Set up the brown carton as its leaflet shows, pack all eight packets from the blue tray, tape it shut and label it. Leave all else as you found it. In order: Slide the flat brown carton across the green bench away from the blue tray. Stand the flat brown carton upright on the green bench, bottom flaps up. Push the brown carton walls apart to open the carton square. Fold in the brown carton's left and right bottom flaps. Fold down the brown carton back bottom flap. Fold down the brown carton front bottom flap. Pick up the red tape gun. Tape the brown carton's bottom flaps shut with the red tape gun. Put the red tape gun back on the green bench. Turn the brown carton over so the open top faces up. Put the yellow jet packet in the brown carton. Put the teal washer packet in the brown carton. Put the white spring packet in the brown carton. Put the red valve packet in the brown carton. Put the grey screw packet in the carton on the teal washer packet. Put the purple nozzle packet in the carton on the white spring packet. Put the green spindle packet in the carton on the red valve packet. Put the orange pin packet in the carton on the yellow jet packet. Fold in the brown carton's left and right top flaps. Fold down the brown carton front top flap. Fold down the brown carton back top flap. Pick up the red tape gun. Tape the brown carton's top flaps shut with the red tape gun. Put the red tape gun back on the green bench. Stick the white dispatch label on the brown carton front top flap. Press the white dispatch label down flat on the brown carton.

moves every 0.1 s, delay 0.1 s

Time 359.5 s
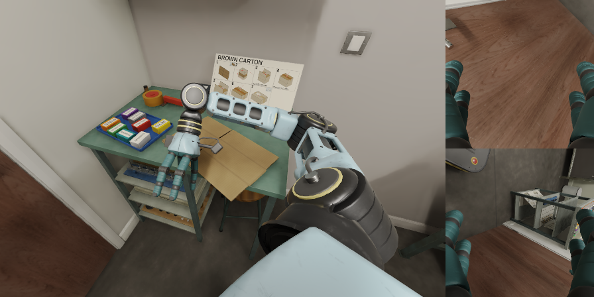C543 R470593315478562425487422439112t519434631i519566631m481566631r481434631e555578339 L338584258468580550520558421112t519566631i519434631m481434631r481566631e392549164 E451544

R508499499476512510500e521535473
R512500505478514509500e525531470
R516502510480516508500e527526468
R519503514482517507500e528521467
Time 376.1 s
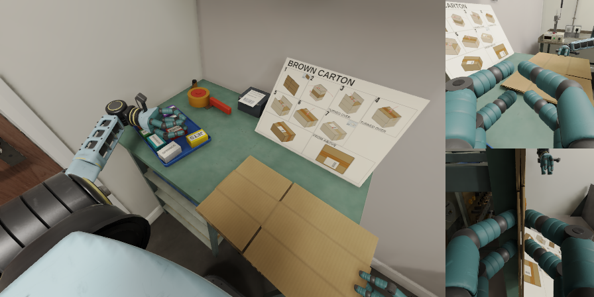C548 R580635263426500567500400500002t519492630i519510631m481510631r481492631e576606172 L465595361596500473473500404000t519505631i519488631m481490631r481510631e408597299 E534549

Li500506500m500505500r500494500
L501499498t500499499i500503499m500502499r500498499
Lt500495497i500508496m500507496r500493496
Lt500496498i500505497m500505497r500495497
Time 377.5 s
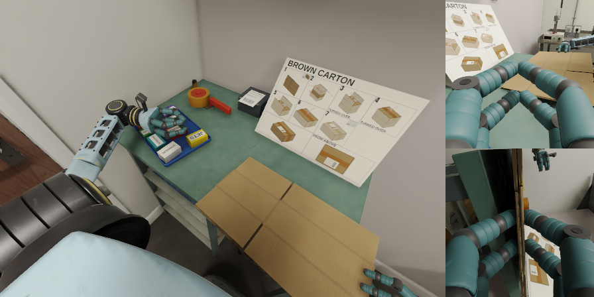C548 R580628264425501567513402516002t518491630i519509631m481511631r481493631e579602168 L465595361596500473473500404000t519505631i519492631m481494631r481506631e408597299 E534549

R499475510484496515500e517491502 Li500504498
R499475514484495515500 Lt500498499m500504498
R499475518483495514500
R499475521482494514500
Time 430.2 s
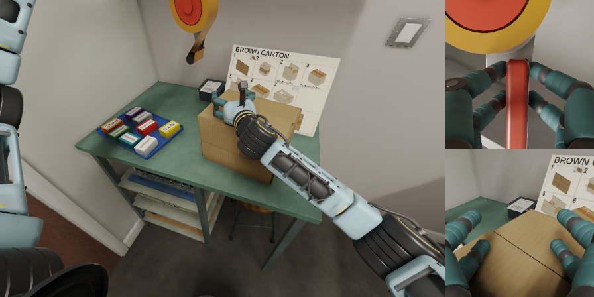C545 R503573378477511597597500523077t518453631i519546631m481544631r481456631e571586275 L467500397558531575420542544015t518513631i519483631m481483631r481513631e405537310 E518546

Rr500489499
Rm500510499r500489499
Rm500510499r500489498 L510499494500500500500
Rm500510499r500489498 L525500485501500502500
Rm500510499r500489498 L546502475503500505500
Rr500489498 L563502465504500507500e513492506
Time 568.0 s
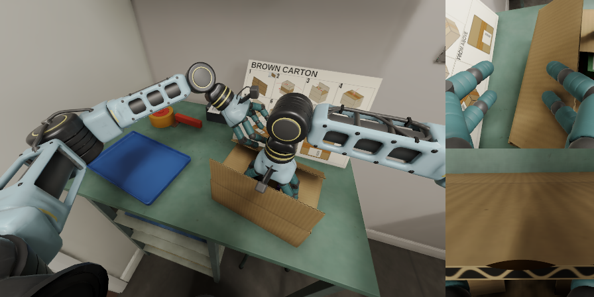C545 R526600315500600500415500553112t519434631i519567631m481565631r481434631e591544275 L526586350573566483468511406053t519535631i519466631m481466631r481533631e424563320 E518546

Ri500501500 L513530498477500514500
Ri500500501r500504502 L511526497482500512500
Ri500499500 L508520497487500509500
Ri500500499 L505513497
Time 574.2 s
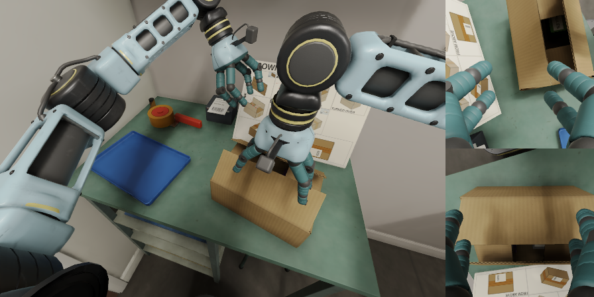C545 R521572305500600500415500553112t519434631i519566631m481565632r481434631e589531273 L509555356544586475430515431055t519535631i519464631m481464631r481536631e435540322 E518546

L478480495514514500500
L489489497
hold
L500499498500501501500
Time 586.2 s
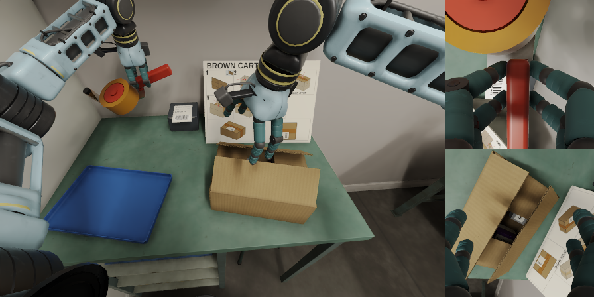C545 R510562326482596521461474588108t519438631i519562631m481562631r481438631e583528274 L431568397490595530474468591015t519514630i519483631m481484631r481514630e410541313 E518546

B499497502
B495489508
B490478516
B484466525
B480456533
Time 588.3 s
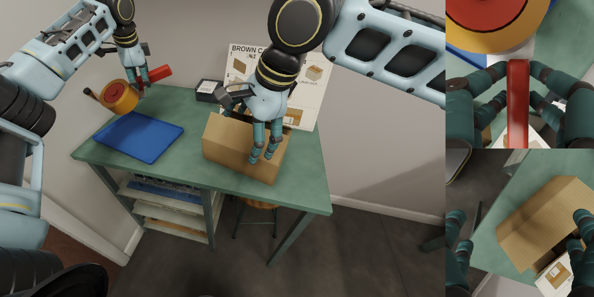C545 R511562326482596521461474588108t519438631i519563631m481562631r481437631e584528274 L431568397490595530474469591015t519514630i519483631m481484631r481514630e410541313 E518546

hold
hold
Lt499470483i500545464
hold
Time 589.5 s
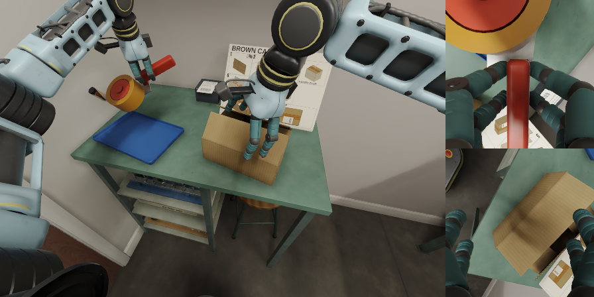C545 R510563333475593528479467592109t519438631i519563631m481562631r481437631e585531275 L439559399500592538460465585015t519514630i519483631m481483631r481514630e411540314 E518546

R494506542507532524500 L543447504515481469500
R493506544506532526500e501514504 L537449501513482467500
R493506544506532527500 L533451499512482466500
R493506544505531528500 L528454496510484465500
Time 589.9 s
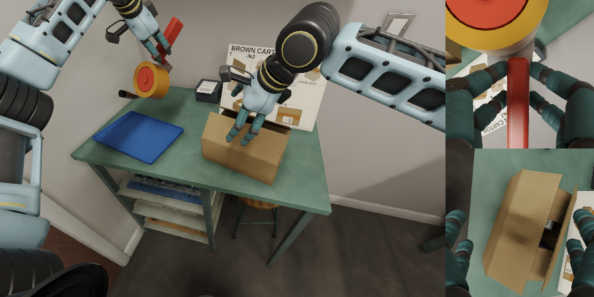C545 R507565348465582544522461590109t519438631i519563631m481562631r481437631e585535276 L453543401521581555432472567015t518514630i519483631m481483631r481514630e410539313 E518546

R494507544504531529500 L524458495509485464500e487505493
R494507545503530529500 L520465493507487463500e482509490
R493507546503529530500 L516472492506488462500e478513487
R492507546502528530500 L513478491504490461500
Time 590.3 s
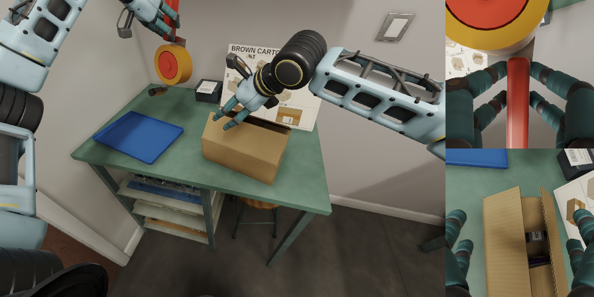C545 R505567363459569560562472573109t519438631i519563631m481562631r481437631e583541279 L461530401540562568415498552015t518514630i519483631m481483631r481514630e405541310 E518546

R492507545502526530500 L510483491503491462500
R494512537502522525500 L509486491502493465500
R496516526502516519500 L507489491502495471500
R498514514502510511500 L505493493501497481500
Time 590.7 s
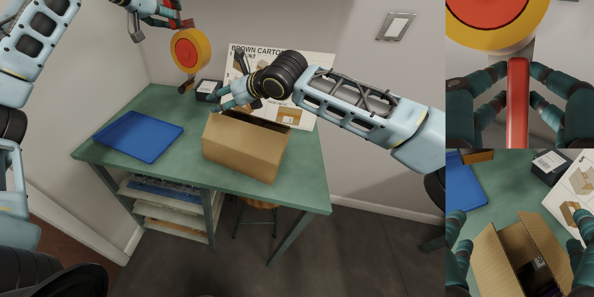C545 R503570378459555573585494552109t519438631i519563631m481562631r481437631e577548282 L465524399553540575416532544015t518514630i519483631m481483631r481514630e398546306 E518546

R499508505 L503495495501499490500
hold
hold
L501499498500500498500
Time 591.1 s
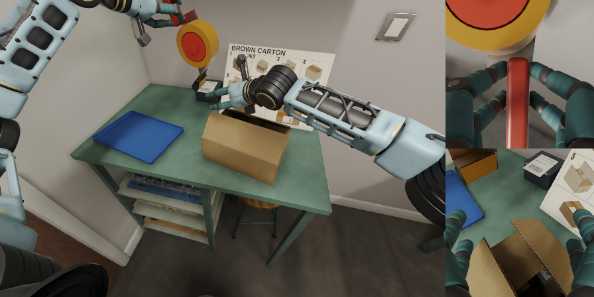C545 R502573381460551576588500547109t519438631i519563631m481562631r481437631e576550282 L466522398556532576419541543015t518514630i519483631m481483631r481514630e397547305 E518546

hold
hold
hold
hold
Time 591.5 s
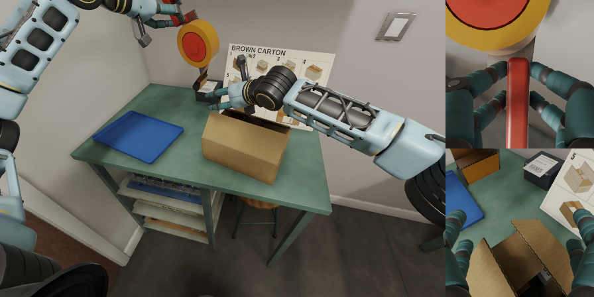C545 R502573381460551576588500547109t519438631i519563631m481562631r481437631e576550282 L466523398557531576420542543015t518514630i519483631m481483631r481514630e397547305 E518546

hold
L500497497
hold
Lt500471483
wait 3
Re496515501 Le501499501
Re494526502
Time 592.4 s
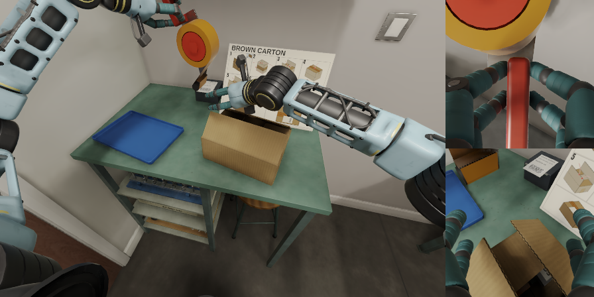C545 R502573381460551576588500547109t519438631i519563631m481562631r481437631e576551282 L466522398557531576420542543015t518514630i519483631m481483631r481514630e396547305 E518546

Re491537501
Re488536501
Re489529500
hold
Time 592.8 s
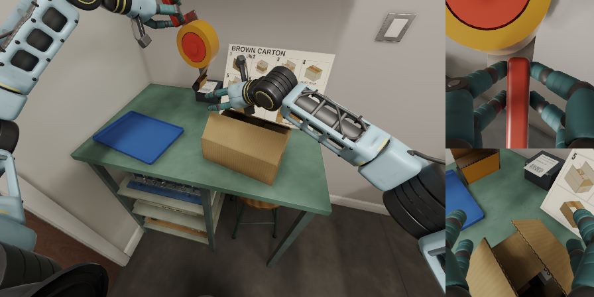C545 R502573381460552576588500547109t519438631i519563631m481562631r481437631e574562282 L466523398557531576420542543015t518514630i519483631m481483631r481514630e396548305 E518546

hold
hold
hold
R501512498
R501525498501501501500t500501500i500499500m500499500r500501500
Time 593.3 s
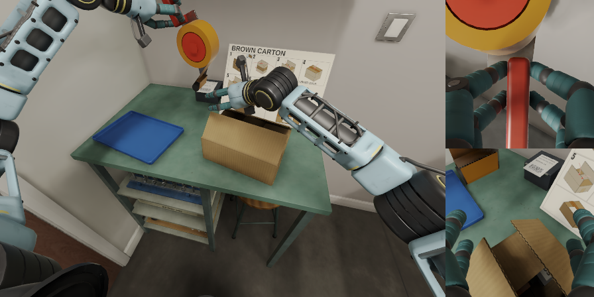C545 R502573381460551576588500547109t519438631i519563631m481562631r481437631e573564282 L466523398557531576420542543015t518514630i519483631m481483631r481514630e396548305 E518546

R501531498t500505501i500493502m500493502r500507502
R501527498502502501500t500505500i500496500m500496500r500504500
R501519497504504502500i500497499m500497499r500504499
R501512496506506503500t500501500i500499500m500499500r500502500
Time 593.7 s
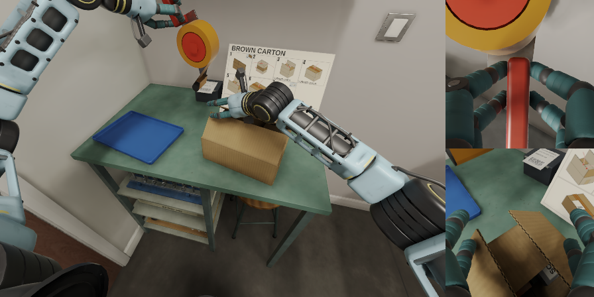C545 R502582381461550577589500546099t519442631i519558632m481558632r481441632e573570281 L466523398557531576420542543015t518514630i519483631m481483631r481514630e396548305 E518546

R501509496507508503500t500503501i500494502m500494502r500507502
R501508496508509503500
R501508497509510504500t500506501i500491501m500491501r500508501 Lt501471484i499545464m499545464r499458467
R501509497511511504500t500506501i500492501m500491501r500508501
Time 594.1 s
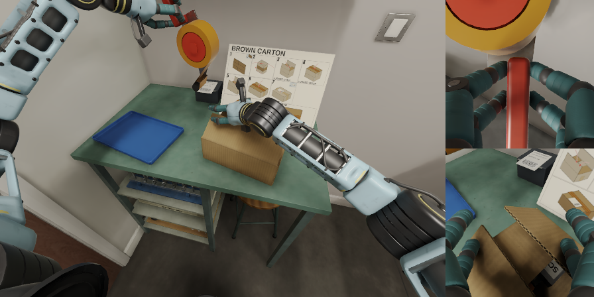C545 R502585380466543584593500538092t519445632i519553633m481554633r481446633e573576279 L466523398557531576420542543015t518514630i519483631m481483631r481514630e396548305 E518546

R500511497512511504500t500506500i500492500m500491500r500509500
R500513496513511504500t500506500i500492500m500491500r500510501
R500514497513509504500t500506500i500491500m500489500r500512501
R501515497514506504500t500507499i500490499m500487499r500514500
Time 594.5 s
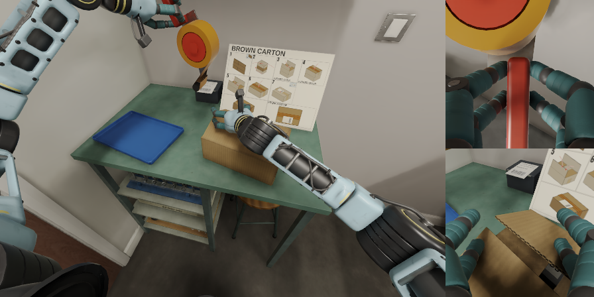C545 R503589380474530592596500527074t519453633i519544634m481547633r481452633e570585276 L466523398557531576420542543015t519514630i519483631m481483631r481514630e396548305 E518546

R501517497514503504500t500508499i500489498m500486499r500516499e487533481
R501519497513501503500t500510499i500488498m500483498r500518498e484535478
R501517497509501502500t500494499i500511498m500506498r500496498e484529481
R501513498i500514499m500510498r500491498e487520487
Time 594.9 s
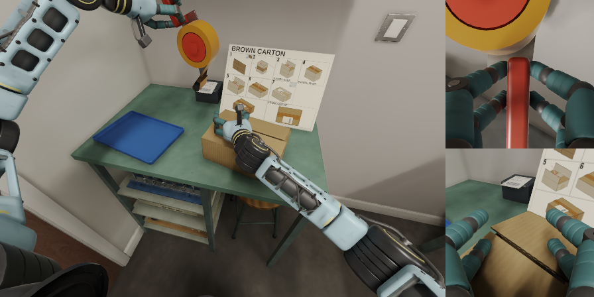C545 R503593379477515596597500524053t519463632i519532632m481538632r481461632e566596270 L466523398557531576420542543015t519514630i519483631m481483631r481514630e396548305 E518546

Rm500513498r500489498e492510493
Rm500513499r500489498
R502503498m500513499r500488498
Rm500513499r500487498
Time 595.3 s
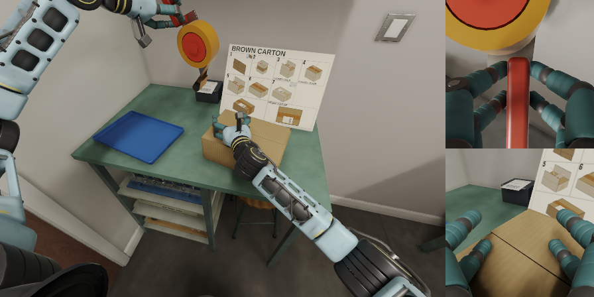C545 R503595379477512597597500523076t519453631i519546631m481542631r481458631e565598268 L466523398557531576420542543015t519514630i519483631m481483631r481514630e397548305 E518546

Rm500513499r500487499 L501499498500500499500
Rm500514499r500488499
Rr500488499
Rm500513498
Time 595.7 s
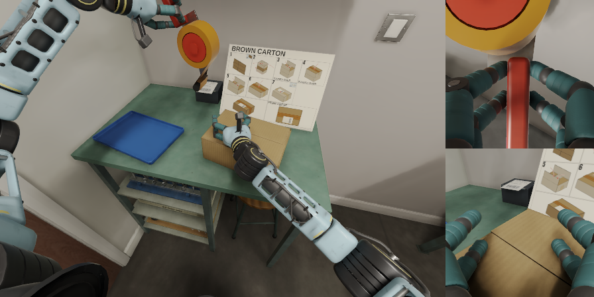C545 R503595379477512597597500523077t519453631i519547631m481546632r481454631e565598268 L466523398557531576420542543015t519514630i519483631m481483631r481514630e396548305 E518546

L510498494501500500500
L525499486502500502500
L546501475503500505500
L563502466504500507500
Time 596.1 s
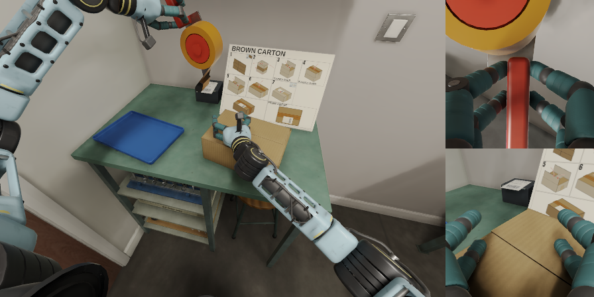C545 R503595379477512597597500523077t519453631i519547631m481548631r481453631e565598268 L472523395556531577419540543015t519514630i519483631m481483631r481514630e398548306 E518546

Rm500510498 L574503460504500509500
L579502457505501509500e532490522
Rm500509498 L580503456505501509500e540486524
L580503455505501509500
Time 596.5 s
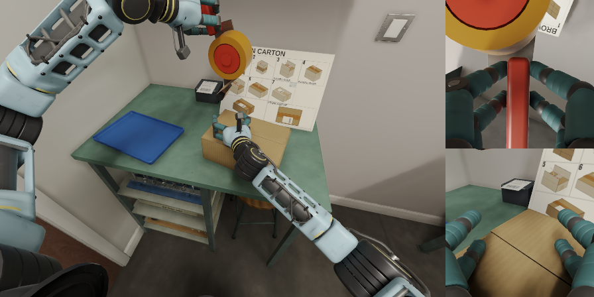C545 R503595379477512597597500523077t519453631i519547631m481548631r481452631e565598268 L496525382553533578415528545015t519514630i519483631m481483631r481514630e407545313 E518546

L580503455505501509500
Rm500508498 L580503455505500509500
L580503456505500509500
L580503456505500509500e573478510
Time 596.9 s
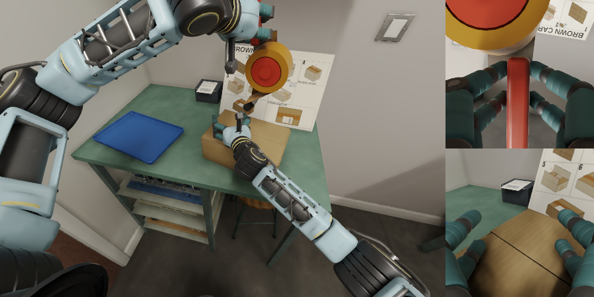C545 R502595379477512597597500523077t519453631i519547631m481548631r481452631e564598268 L522526368549534580413516546015t519514630i519483631m481483631r481514630e426539320 E518546

Rm500507499 L580503456505501509500e576477503
Rr500492499 L579504456505501509500e578477495
L577509457505501509500
Rm500507499 L572518459505501508500
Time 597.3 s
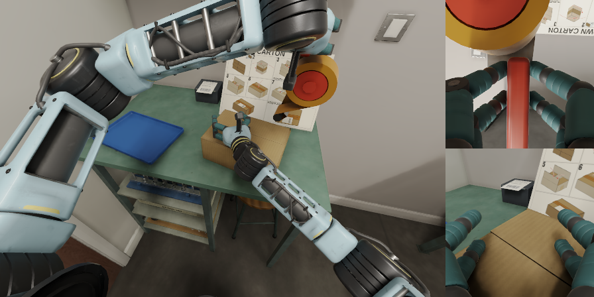C545 R502595379477512597597500523077t519453631i519547631m481548631r481452631e564598268 L548528355545535582412504547015t519514630i519483631m481484631r481514630e451532320 E518546

Rr500493499 L559530466505500507500
Rm500507499 L542544475503500505500
L523555486502500503500
Rm500506499r500494499 L508562494
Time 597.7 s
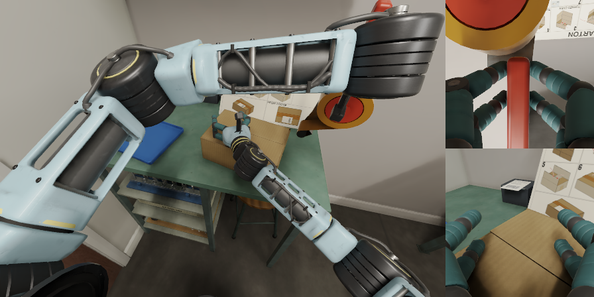C545 R502595379477511597597500523077t519453631i519547631m481548631r481451631e564598268 L564540346542534584412496547015t519514630i519483631m481484631r481514630e467534316 E518546

Rm500506500 L500563499e499527507
Rr500495499 L496563500500501500500e496526507
L492555502
L487543505500501501500
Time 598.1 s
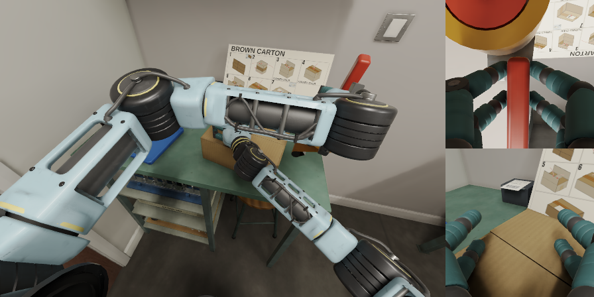C545 R502595379477512597597500523077t519453631i519547631m481548631r481451631e564598268 L564561346543534584412495547015t519514630i519483631m481484631r481514630e466543318 E518546

Rr500496499 L485527507502500505500t500472485i499545463r499458467
Rm500505499 L488514505505500510500
L493505502506500513500
L495499501506500512500
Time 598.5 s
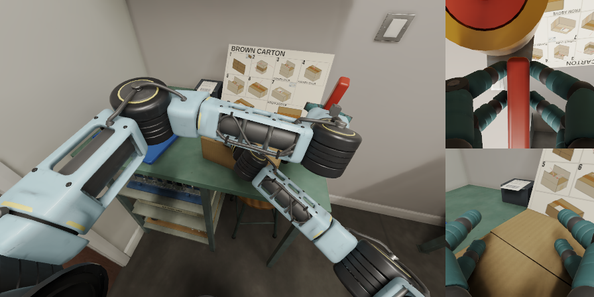C545 R502595379477512597597500523077t519453631i519547631m481548631r481452631e564598268 L560568347541534585413486547015t519514630i519483631m481485630r481516630e464545319 E518546

L495495502
Rm500505499r500497500 L493490503i499546463m499542467r499455466
L492484504501500501500
Rm500505499 L490479504500499499500i499545464m499540469r499453464
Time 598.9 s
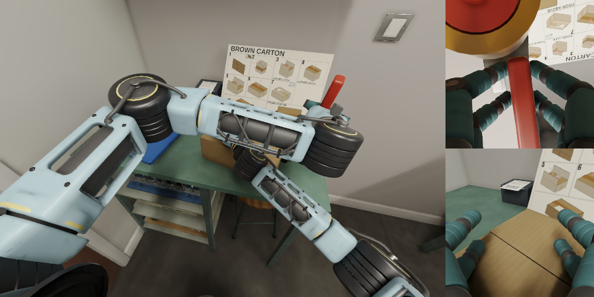C545 R502595379477511597597500523077t519453631i519547631m481547631r481451631e564598268 L559566348539534585414481547015t520515631i519483630m481487629r481518631e463543320 E518546

Rr500498500 L487475506498499496500
L482472508497499493500
L477471512495500490500e473493505
Rr500499500 L472472514493500487500
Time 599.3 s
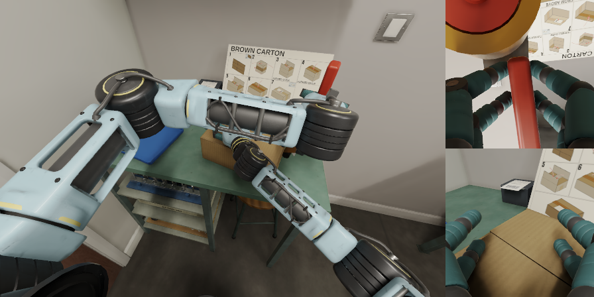C545 R502595379477511597597500523077t519453631i519547631m481547631r481452631e564598268 L554559350542534584412492547015t520515631i519484630m481487629r481518631e457542321 E518546

L468475516491500483500
L462480519490499480500
Rm500504499 L458486521489499478500
Rr500499499 L456492522489499478500t499470483i500544465m500539470r500453463
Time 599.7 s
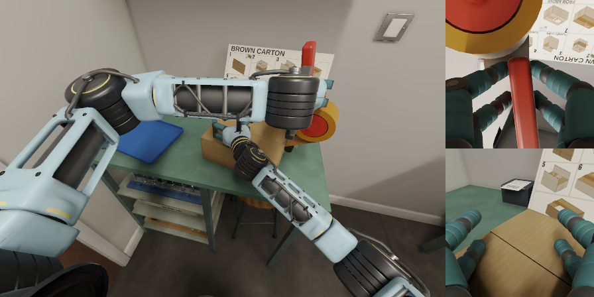C545 R502595379477512597597500523077t519453631i519547631m481548631r481452631e564598268 L544552356550534580413517547015t520515631i519484630m481487629r481518631e442544323 E518546

L457498522490500481500
Rm500503500 L460501520492500486500e452513493
L463503518495500491500i500543466r500453462
L467502516497500494500
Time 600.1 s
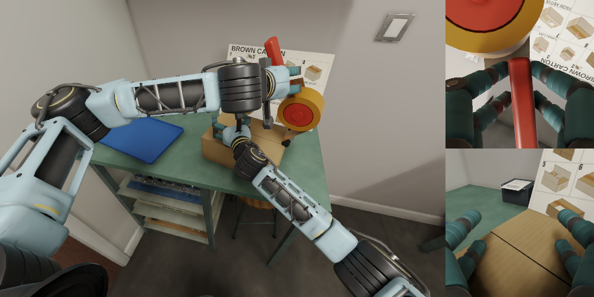C545 R502595379477512597597500523077t519453631i519547631m481548631r481453631e564598268 L532551363556531577419538544015t519515631i519484630m481487629r481517631e426549321 E518546

Rm500502500 L470502515
Rr500498500 L473502514499500499500
Rm500501500 L479501511
hold
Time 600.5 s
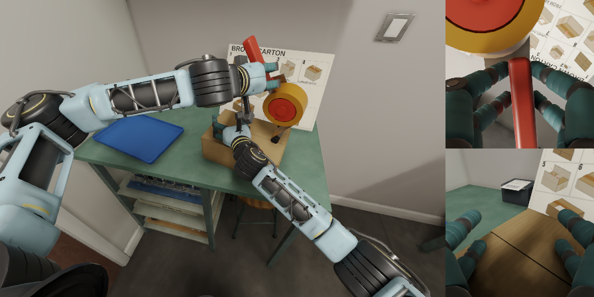C545 R502595379477512597597500523077t519453631i519547631m481548631r481453631e564598268 L522552368557531576420542543015t519515631i519484630m481486629r481517631e417551318 E518546

Rm500501500
hold
hold
R499497493m500501500r500498500
R496493485m500501500
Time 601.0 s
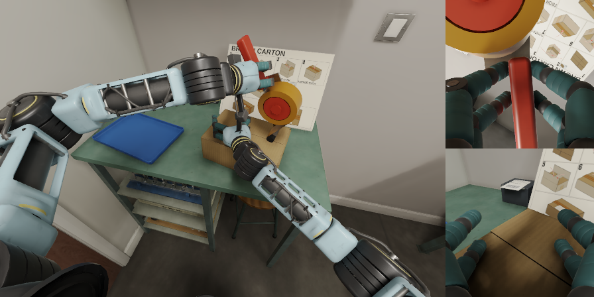C545 R502595379477512597597500523077t519453631i519547631m481548631r481453631e564598268 L521552369557531576420542543015t519515631i519484630m481486629r481517631e415551318 E518546

R489491469500499500500m500500499 Li500543467m500540471
R483491455m500499500r500499500e506513484
R481497449r500501500e505516481
R482504452500499500500m500499500
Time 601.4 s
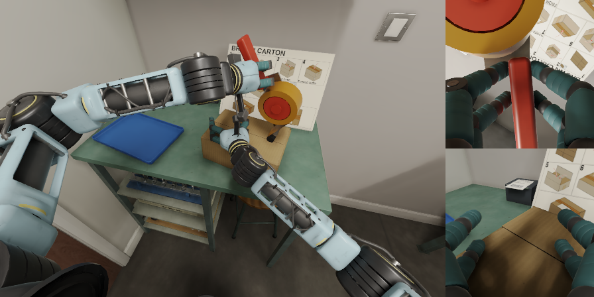C545 R499593369477512596597500524077t519453631i519547631m481548631r481452631e566602264 L521552368557531576420542543015t519515631i519484630m481486629r481517631e415551318 E518546

R488508467 L500500499
R494509483 L499500500r500453461
R498506494 L491501505500500500500
L480502510500500499500
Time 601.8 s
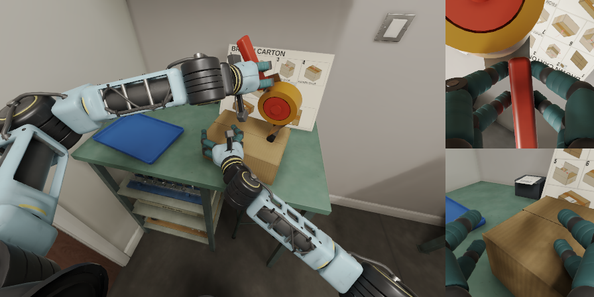C545 R495595359476512596597500524077t519453631i519547631m481547631r481452631e566606260 L521552369557531576420542543015t519515631i519484630m481486629r481517631e415551318 E518546

L468503516499500497500
L461504519498500496500
L457506522497500495500t500469482m500539472
Rm500498501 L457506523497500495500
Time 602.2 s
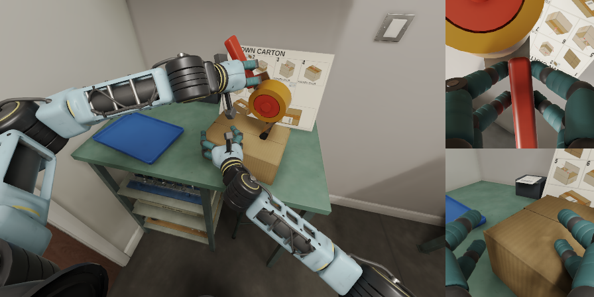C545 R495595359476512596597499525077t519453631i519547631m481548631r481452631e566606260 L511553374559530575422547542015t519515631i519484630m481486629r481517631e405553312 E518546

L457507523497500494500
L457507522497499494500
L456507522497499494500e476498479
Rm500497500 L456507523497499495500
